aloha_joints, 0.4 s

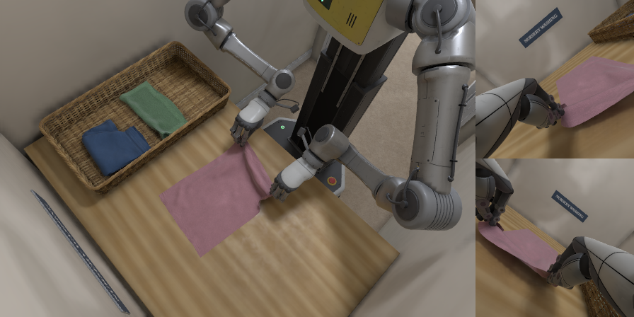R joints 35 25 -110 107 -35 -93 114, 397 4 61, 41 6 -91, 90 12 42, 0, tips 17 44 135, 25 54 136, 6 53 136, -12 51 132. L joints 45 51 -122 118 -28 -87 134, 415 214 56, 27 3 -96, -96 -8 -28, 0, tips 20 -55 132, 29 -58 137, 6 -48 132, -11 -51 132. Torso joints 892. Base. Camera 809 440 1089, -31 -34 -89, -80 60 6
[0.778, 0.885, -2.124, 2.065, -0.482, -1.524, 2.338, 0.00, 0.020, -0.055, 0.132, 0.029, -0.058, 0.137, 0.006, -0.048, 0.132, -0.011, -0.051, 0.132, 0.611, 0.430, -1.916, 1.860, -0.607, -1.629, 1.984, 0.00, 0.017, 0.044, 0.135, 0.025, 0.054, 0.136, 0.006, 0.053, 0.136, -0.012, 0.051, 0.132, 0.892, 0.000, 0.000, 0.000]

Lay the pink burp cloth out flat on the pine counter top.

[0.737, 0.863, -2.124, 2.026, -0.510, -1.528, 2.349, 0.00, 0.021, -0.072, 0.123, 0.021, -0.037, 0.128, 0.006, -0.046, 0.131, -0.011, -0.051, 0.132, 0.571, 0.417, -1.940, 1.805, -0.652, -1.621, 2.016, 0.01, 0.019, 0.065, 0.127, 0.022, 0.043, 0.132, 0.006, 0.046, 0.133, -0.012, 0.051, 0.132, 0.892, 0.000, 0.000, 0.000]
